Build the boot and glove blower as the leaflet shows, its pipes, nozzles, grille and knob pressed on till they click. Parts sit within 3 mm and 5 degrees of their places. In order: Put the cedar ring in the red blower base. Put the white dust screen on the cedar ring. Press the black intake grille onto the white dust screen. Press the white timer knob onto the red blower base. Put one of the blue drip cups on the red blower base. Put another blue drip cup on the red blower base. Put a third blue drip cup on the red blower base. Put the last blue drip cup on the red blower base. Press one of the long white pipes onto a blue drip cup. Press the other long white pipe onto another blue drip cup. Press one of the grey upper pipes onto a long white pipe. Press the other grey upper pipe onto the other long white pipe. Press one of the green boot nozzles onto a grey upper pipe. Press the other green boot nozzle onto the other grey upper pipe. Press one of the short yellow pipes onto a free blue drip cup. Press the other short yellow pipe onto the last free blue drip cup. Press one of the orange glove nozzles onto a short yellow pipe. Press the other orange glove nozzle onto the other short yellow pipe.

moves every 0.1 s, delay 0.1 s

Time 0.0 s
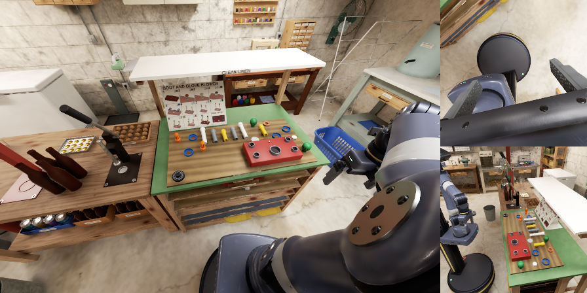C547 R595605307500600499599500489110e534529251

hold
B504498505
B515494517
B529488533
B541483547
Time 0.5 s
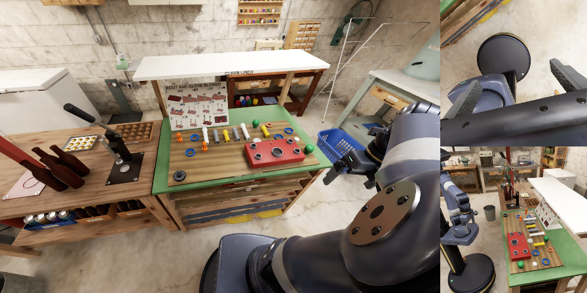C547 R595605307500600500599500489110e533529250

B549481556
B553480560
B551481558
B543483550
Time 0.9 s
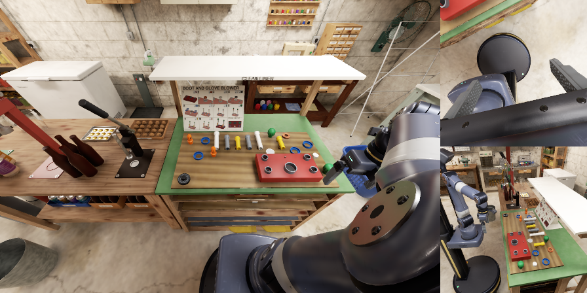C547 R595605306500600499599500489110e532529248

B534487540
B520492524
hold
hold
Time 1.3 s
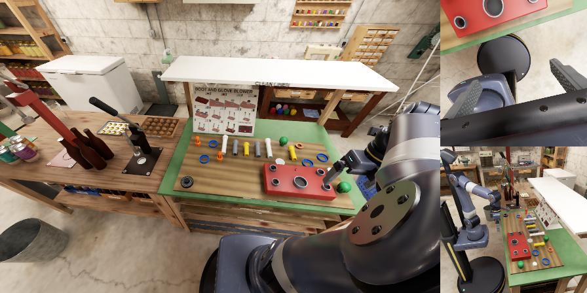C547 R595606306500600499599500489110e533529250

hold
hold
R505506515500499502460
R510512530501499503460
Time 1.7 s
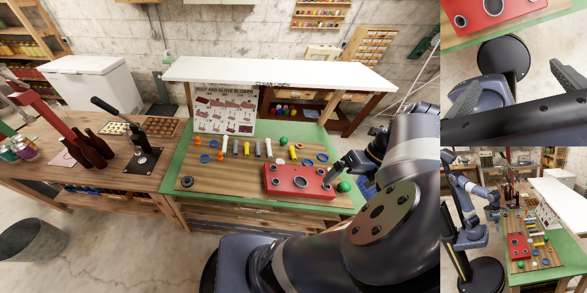C547 R595605306500600499599500489110e534529251

R514517542502499504460
R515520549502499504500
R516523553503499503500
R517524554504499502500
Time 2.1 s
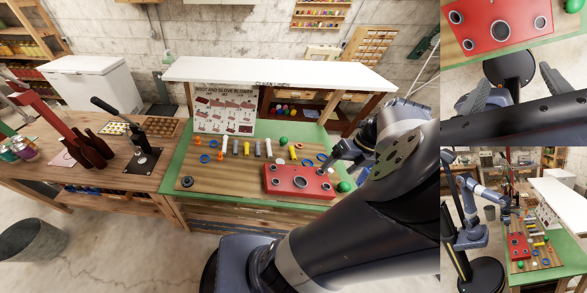C547 R600612323494600501599506490080e547529264

R517524555504499501500
R516524554505500500500
R516524554506500499500
R517525554506501498500
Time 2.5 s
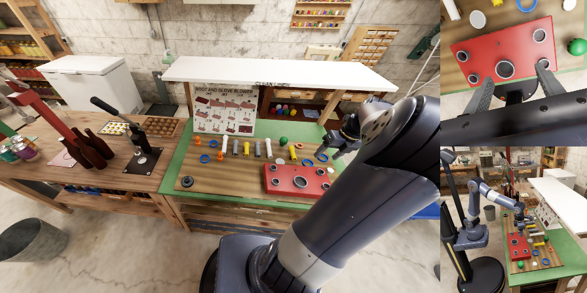C547 R609625350492599507599508492067e561535282

R516526555506501498500
R516526556507501498500
R516526556508501497500
R516526553508501496500
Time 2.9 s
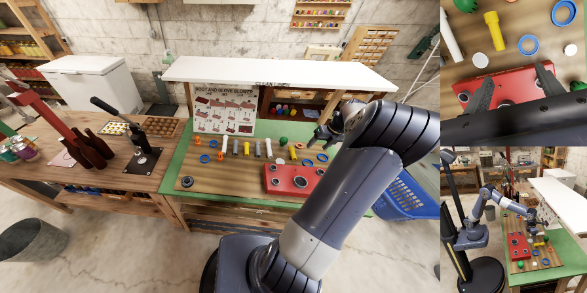C547 R616637374495599515599506491067e571546299

R515528554509502496500
R515528552510502496500
R514529548509502496500
R511529542508502497500
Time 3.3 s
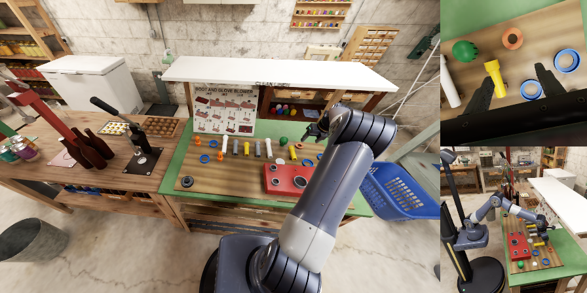C547 R622648395500597526599503490067e577560313

R508527529506501498500
R504523516504500498500
R502513507
hold
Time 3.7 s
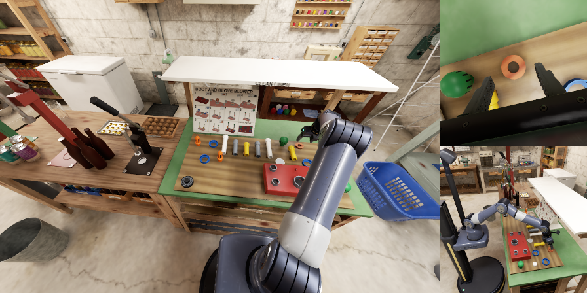C547 R625660408503594533599500489067e581572322

R500499499
hold
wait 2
R499498499
hold
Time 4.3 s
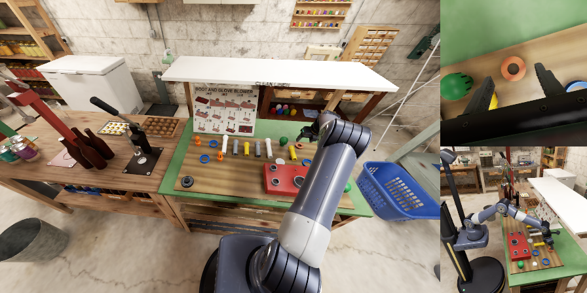C547 R625661409504594534599500489067e581573322

hold
hold
R498509500
R498519503
R498523505
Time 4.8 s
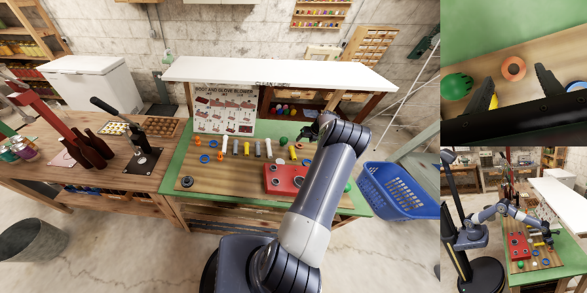C547 R625662409504594534599500489067e581573323

R500520505
R500516503
R500510502
R500504501
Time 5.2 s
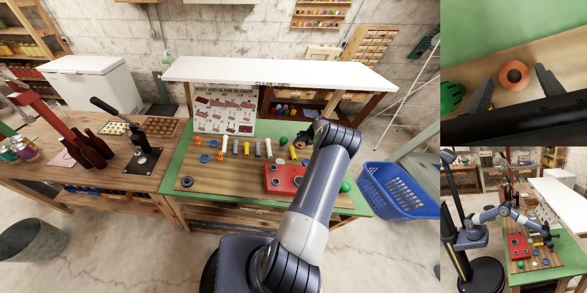C547 R625672411504594534599500489067e582580326

hold
hold
R500499499500500500460
R500499499500500500460
R500499499500500500460
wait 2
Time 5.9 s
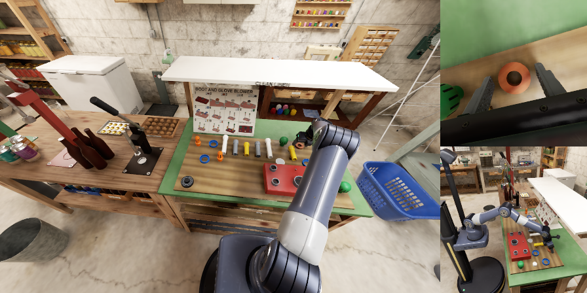C547 R625674411504594534599500489067e582581326

R500499499500500500460
R499499499500500500460
R499500499500500500490
R500499499500500500490
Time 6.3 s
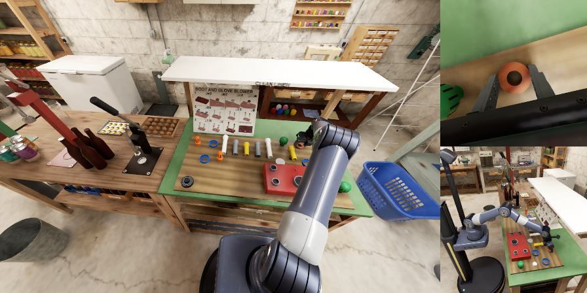C547 R625674411504594534599500489048e582581326

R500499499500500500490
hold
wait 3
R500483499
R498468495499498500500
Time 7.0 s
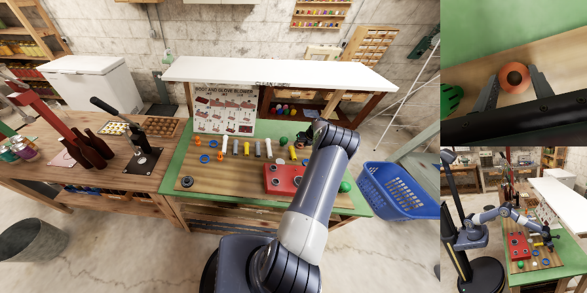C547 R625674411504594534599500489048e582581326

R491465477496488500500
R484471459493478501500
R479476449493473501500
R476480444494470502500
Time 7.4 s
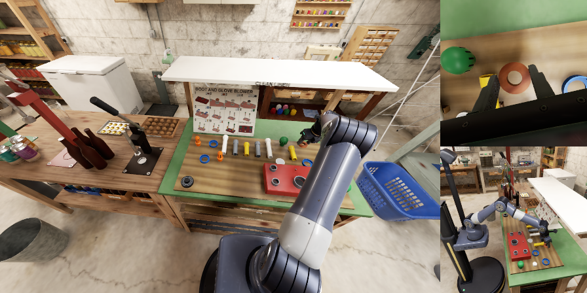C547 R620659400497596528599500511048e580569320

R476484443496470503500
R476485442497470503500
R475487442499471502500
R475488442501471503500
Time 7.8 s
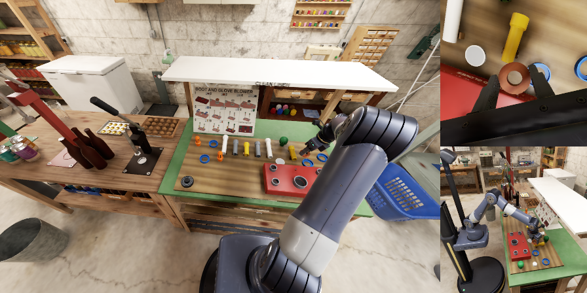C547 R610652375483597518585505553048e576554307

R475490443502471503500
R475491444503472503500
R477494448505475502500
R479500454505478502500
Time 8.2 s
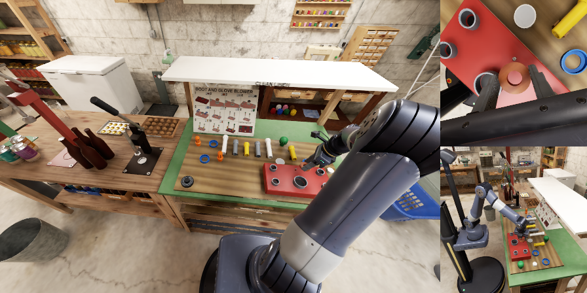C547 R600648354474595514559505581048e570542293

R485508468503484501500
R492514482502491501500
R497511492
R499504497500499500500
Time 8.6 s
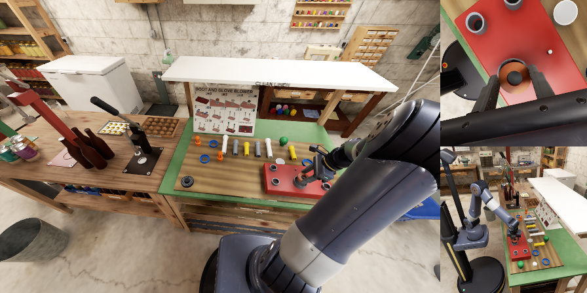C547 R593651340468594513538500593048e568539287

hold
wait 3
R501500500
hold
R500500500
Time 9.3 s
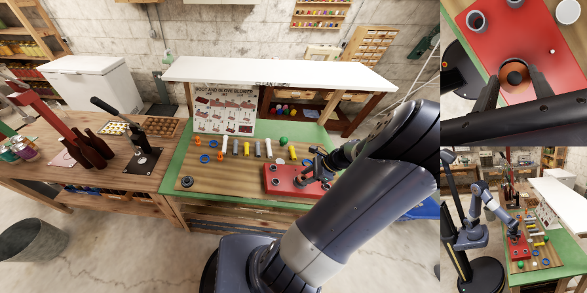C547 R593652339468594512537500593048e569539287

hold
hold
R498502499
R497504499
R497505499
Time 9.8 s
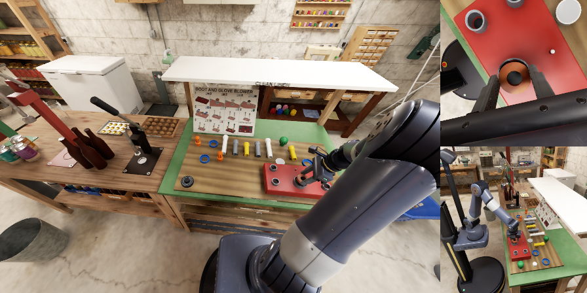C547 R593653339468594512537500593048e569539287

R499505499
R500506499
R500506500
hold
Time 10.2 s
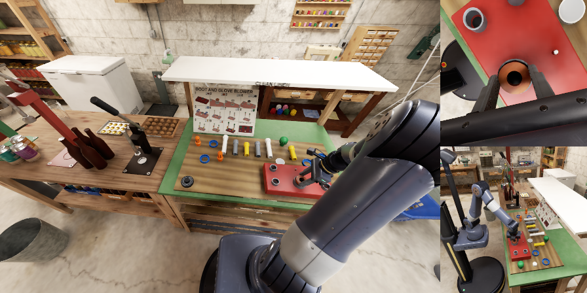C547 R592655339468594512537500593048e569540288

hold
R500499499
hold
R500500499500500500512
hold
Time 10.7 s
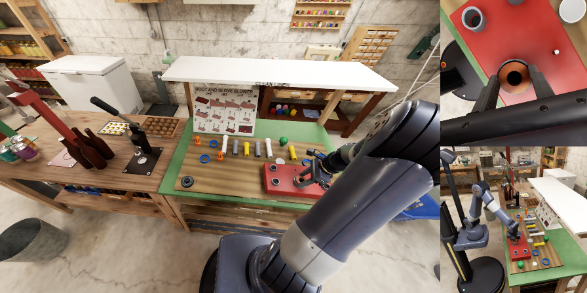C547 R592656339468594512537500593048e570540289

hold
hold
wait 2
R504485499
R507472501499502500508
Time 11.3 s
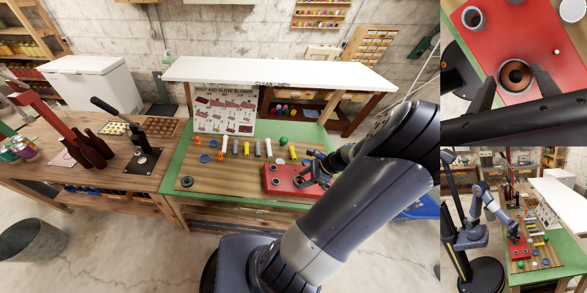C547 R592656339468594512537500593060e570540289

R504476515496510498500
R498487531493519496500
R492498542492525495500
R490505546494527495500
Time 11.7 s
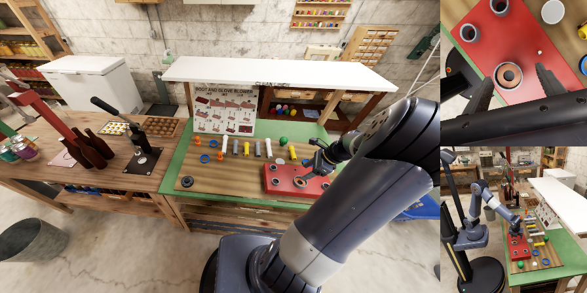C547 R594647346473596511551504586068e566538288

R489510548496527495500
R488514548498528495500
R488518543500525495500
R490520536501521496500
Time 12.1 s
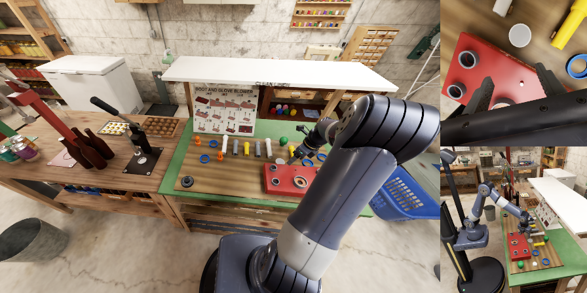C547 R589651367486598512581505558068e564543299

R493522523501513498500
R496522511501506499500
R499513503
hold
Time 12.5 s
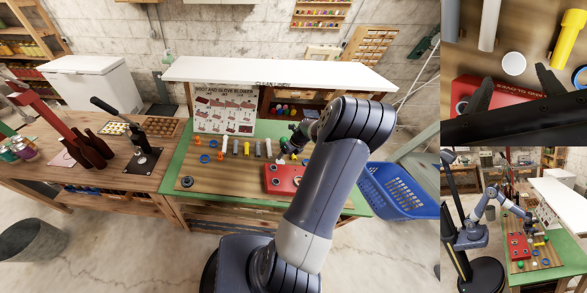C547 R586661378493599515592501539068e563549309

hold
hold
hold
hold
R499509500
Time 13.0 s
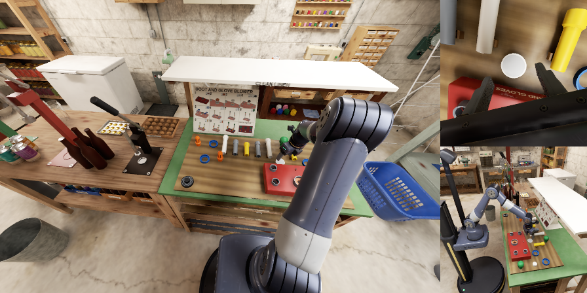C547 R586662378493599516592500539068e563549309

R498519501
R498523501
R499521501
R499516501
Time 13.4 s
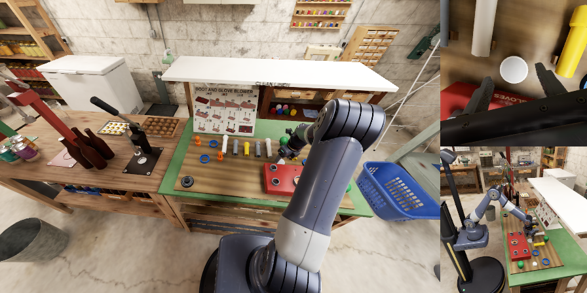C547 R585669379493599515592500539068e564552313

R499511501
hold
R500501500
R500500499500500500460
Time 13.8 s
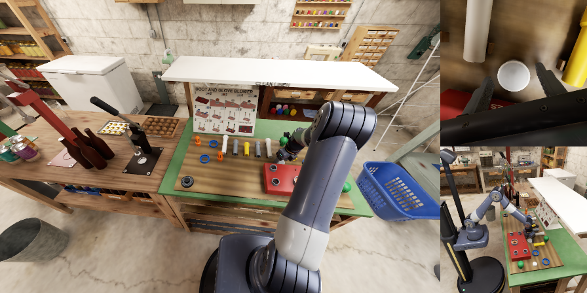C547 R585674379493599515592500539068e565555315

R500500499500500500460
R500499499500500500460
R500499499500500500460
R500499499500500500460
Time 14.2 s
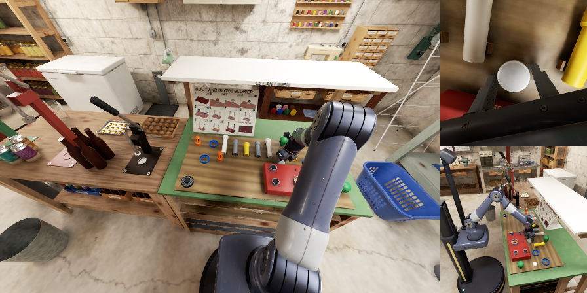C547 R585674379493599515592500539050e565555315

R500499499500500500490
R500499499500500500490
R500499500501500500490
hold
R500499499500500500500
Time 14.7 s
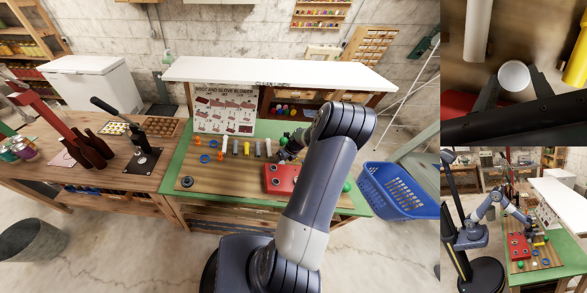C547 R585674379493598516592500539048e565555315

hold
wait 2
R500485500
R502469499500502500500
R506458492503507500500
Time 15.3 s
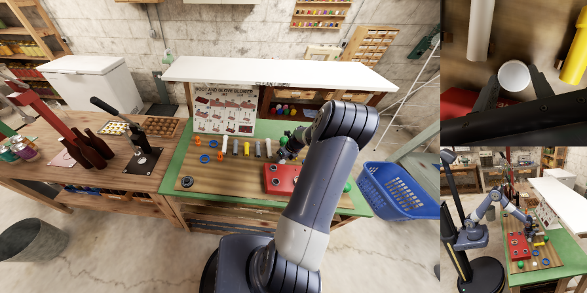C547 R585672379493599516592500539048e564554314

R510456482505512500500
R511463466503516500500
R510474454500518501500
R510482446498518501500
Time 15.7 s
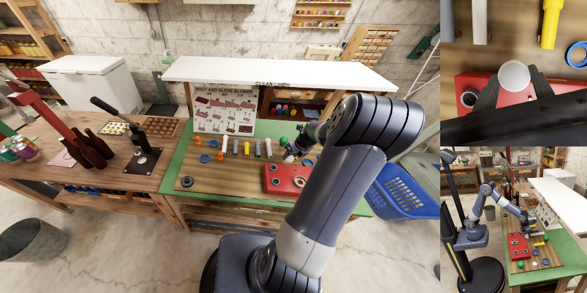C547 R589653369497598521598499520048e561543300

R509488445497517501500
R508494447497516501500
R506501452497514500500
R504509468498509500500
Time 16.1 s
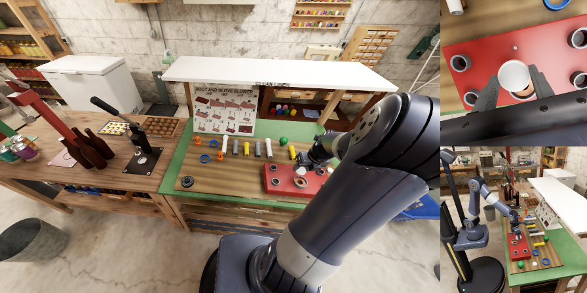C547 R593648346501598519600500495048e557534284

R502514482498505500500
R501511493
hold
hold
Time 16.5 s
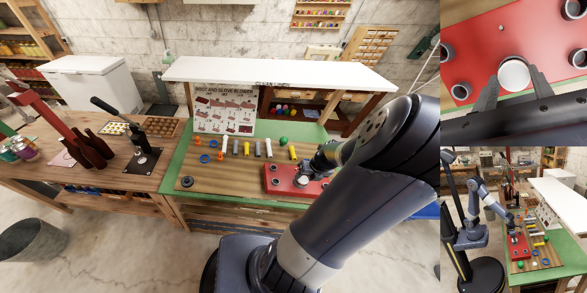C547 R594653339502599517599500488048e557534281

hold
R500505500
R500510500
R500509500
R499506499
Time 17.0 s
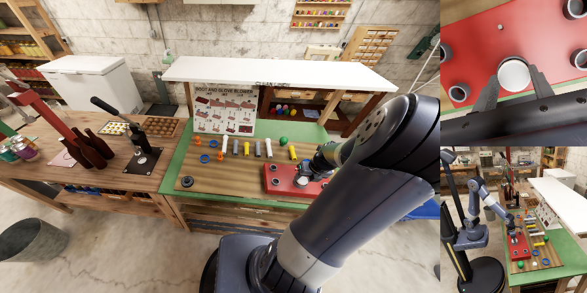C547 R594655339502599517599500488048e559535283

hold
hold
hold
R501500500500500500514
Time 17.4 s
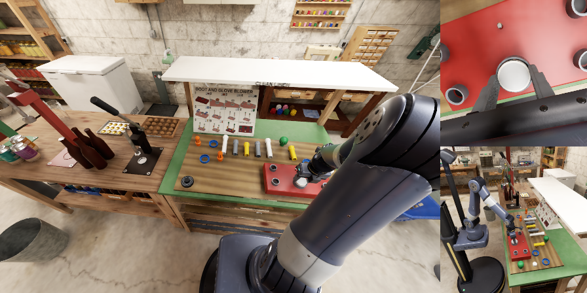C547 R593657339502599517599500488048e559535284

hold
hold
hold
hold
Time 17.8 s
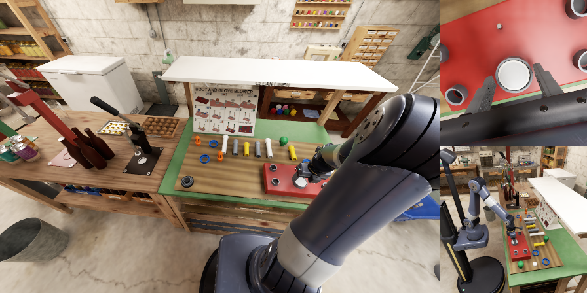C547 R594657339502599517599500488062e559535284

hold
R497483498
R491468497498501502484
R469472501495505508500
R447486508491508513500
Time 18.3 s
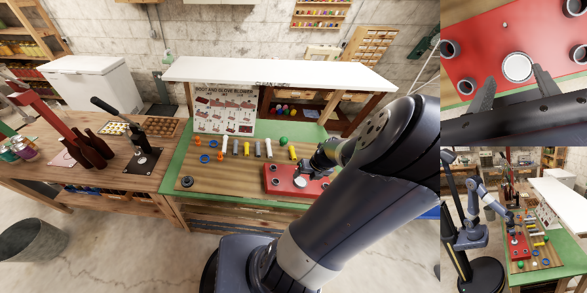C547 R590648339500599515599502487055e556533280

R435495511489509514500
R432500510488510514500
R431502510487510512500
R433502509486509510500
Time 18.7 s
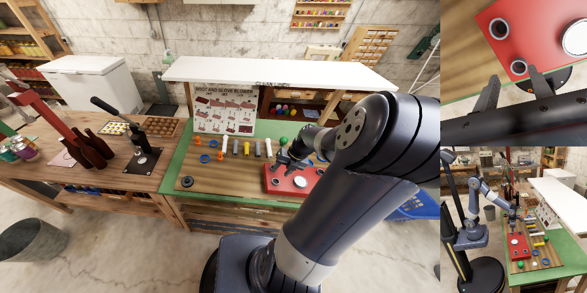C547 R566646343483599502595516473046e550533282

R433502508486509509500
R434503508487510507500
R432503507487510505500
R434503506488509504500
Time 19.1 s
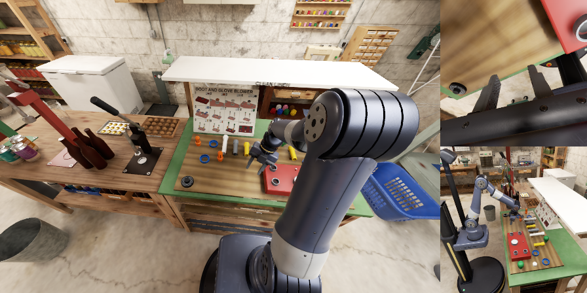C547 R533647348470594483587519454046e544536292

R433503506489510503500
R433503506490510502500
R432504505490510501500
R433505504491511500500
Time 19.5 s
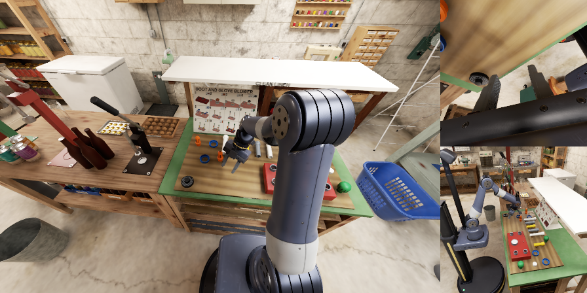C547 R504648350465590473579512439046e535540301

R434506503493511499500
R435507503494511499500
R438510501495511499500
R444513499496510500500
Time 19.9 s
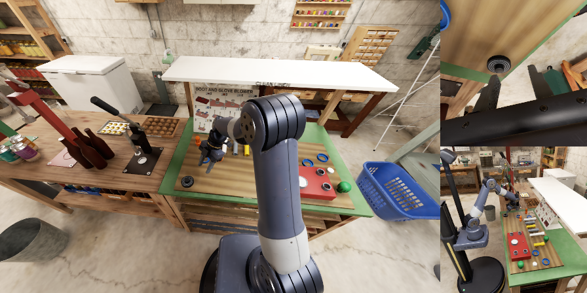C547 R476651352463588469568503427046e522546307

R460518497497506500500
R476521495499503500500
R489514497500502501500
R498504498
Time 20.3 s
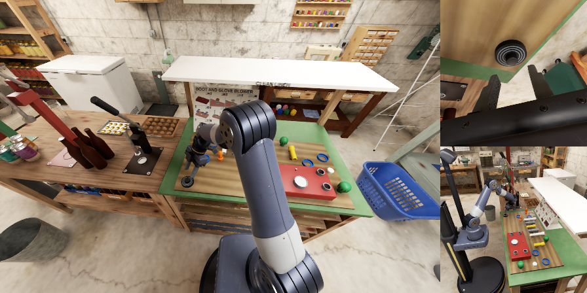C547 R460659351462587469562499422046e512552311

hold
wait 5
R502499499
hold
R501499499
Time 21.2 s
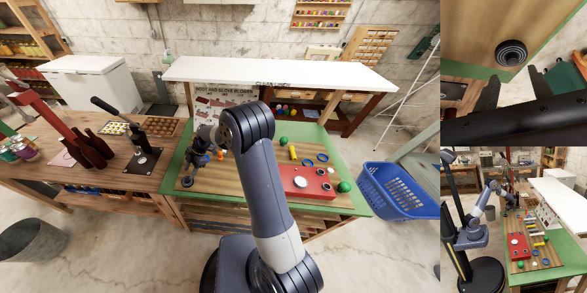C547 R460659351460586469562500421046e512552311

hold
R499504498
R495513496
R493520494
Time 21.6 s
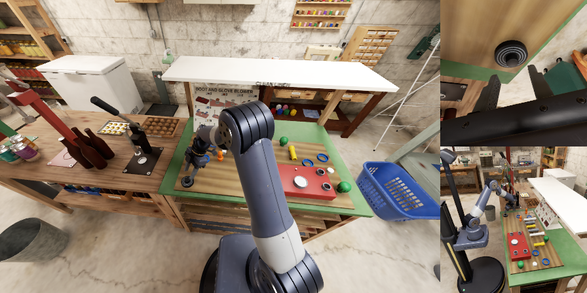C547 R460661350460586469562500421046e512553311

R493521493
R494517494
R496513495
R498507497
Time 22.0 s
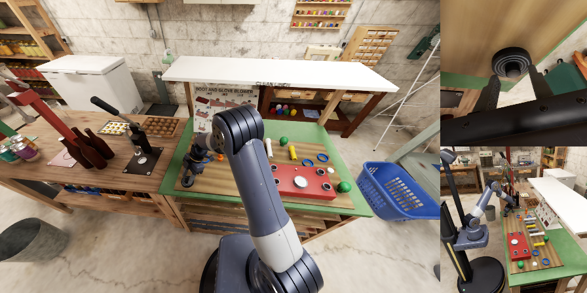C547 R456670348460586469562500421046e508557314

R500502498
hold
hold
R501499500500500500460
R501499500500500500460
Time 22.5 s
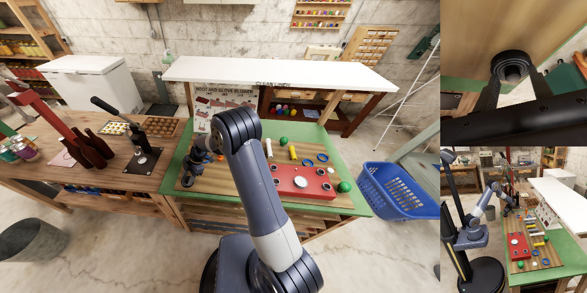C547 R456671347460586469562500421046e507558315

R501499499500500500460
R500499499500500500465
hold
hold
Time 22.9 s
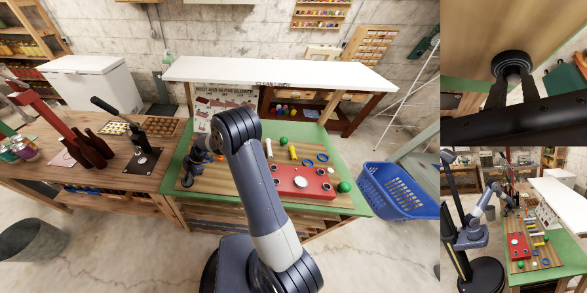C547 R456671348461586469562500421023e507558315

hold
hold
R503483499
R508468500500499500500
R528467499498495499500
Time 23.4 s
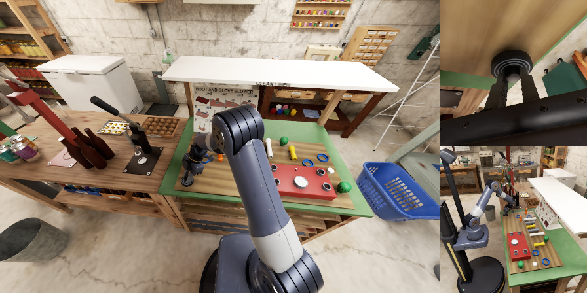C547 R457666348461586469562500421022e508556313

R547476498496491499500
R558483499496489499500
R562487498496489499500
R564489497495489499500
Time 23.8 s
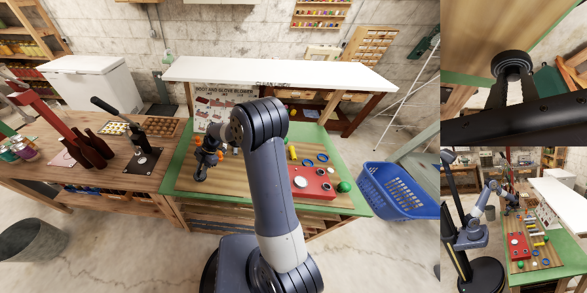C547 R477656347466585460572496430022e518550311

R563491497496490499500
R564492497496491500500
R563492496496491501500
R564492495497492501500
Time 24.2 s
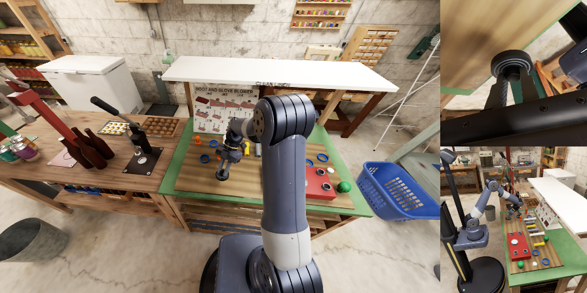C547 R504652346472582451580492441022e529548311

R564492495498493501500
R564492495499493501500
R564492495499494502500
R563493495500495502500
